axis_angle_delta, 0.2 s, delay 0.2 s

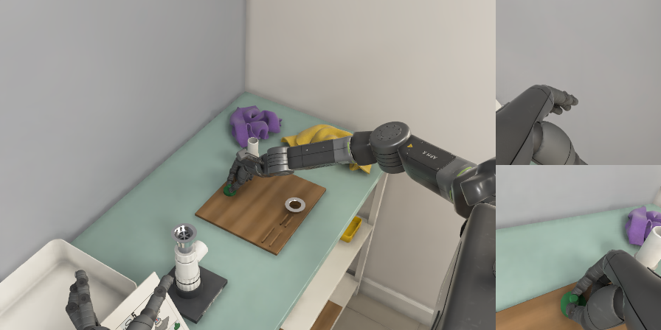R 678 -406 37, 38 33 -87, 66 -75 0, 2, tips 15 34 124, 16 58 126, 6 44 68, -10 40 60, -21 39 54. L 484 279 521, 42 -89 17, -90 -43 -1, 96, tips 15 12 123, 21 -106 124, 4 -106 125, -13 -107 122, -28 -104 102. Base. Camera 139 614 1142, 32 -68 -66, -90 -44 2

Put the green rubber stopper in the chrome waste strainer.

right position: 0.0 0.3 2.3; gripper: 0.0; thumb: 0.1 1.3 -0.4; index: 0.2 -1.2 -0.4; middle: 0.0 0.0 -0.4; ring: 0.0 0.1 -0.3; little: 0.0 0.1 -0.3
left position: 0.0 0.0 0.0; rotation: -0.75 -0.66 0.04 0.1
base: 0.0 0.0 0.0
